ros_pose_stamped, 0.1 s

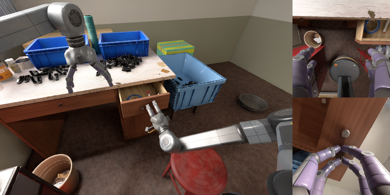R 649 -223 71, 100 -1 0, 1 41 91, 0, tips 22 -10 175, 22 8 174, -22 10 176, -22 -9 175. L 664 81 288, 0 0 -100, 0 -100 0, 151, tips 22 88 176, 22 -88 176, -22 -88 176, -22 88 176. Camera 131 -25 621, 72 -22 -66, -29 -96 0
right_pose: {position: {x: 0.6487, y: -0.2229, z: 0.0706}, orientation: {x: 0.386, y: 0.594, z: 0.381, w: 0.594}}
right_gripper: {position: 0.0000}
right_thumb: {thumb_x: 0.0221, thumb_y: -0.0102, thumb_z: 0.1745}
right_index: {index_x: 0.0221, index_y: 0.0080, index_z: 0.1743}
right_middle: {middle_x: -0.0221, middle_y: 0.0105, middle_z: 0.1760}
right_ring: {ring_x: -0.0221, ring_y: -0.0089, ring_z: 0.1754}
left_pose: {position: {x: 0.6638, y: 0.0812, z: 0.2876}, orientation: {x: 1.000, y: 0.000, z: 0.000, w: 0.000}}
left_gripper: {position: 0.1513}
left_thumb: {thumb_x: 0.0221, thumb_y: 0.0876, thumb_z: 0.1759}
left_index: {index_x: 0.0221, index_y: -0.0876, index_z: 0.1759}
left_middle: {middle_x: -0.0221, middle_y: -0.0876, middle_z: 0.1759}
left_ring: {ring_x: -0.0221, ring_y: 0.0877, ring_z: 0.1759}

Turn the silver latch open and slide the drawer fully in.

right_pose: {position: {x: 0.6486, y: -0.2220, z: 0.0785}, orientation: {x: 0.486, y: 0.514, z: 0.483, w: 0.516}}
right_gripper: {position: 0.0002}
right_thumb: {thumb_x: 0.0221, thumb_y: 0.0131, thumb_z: 0.1614}
right_index: {index_x: 0.0221, index_y: -0.0237, index_z: 0.1541}
right_middle: {middle_x: -0.0221, middle_y: -0.0261, middle_z: 0.1529}
right_ring: {ring_x: -0.0221, ring_y: 0.0262, ring_z: 0.1533}
left_pose: {position: {x: 0.6637, y: 0.0812, z: 0.2877}, orientation: {x: 1.000, y: 0.000, z: 0.000, w: 0.000}}
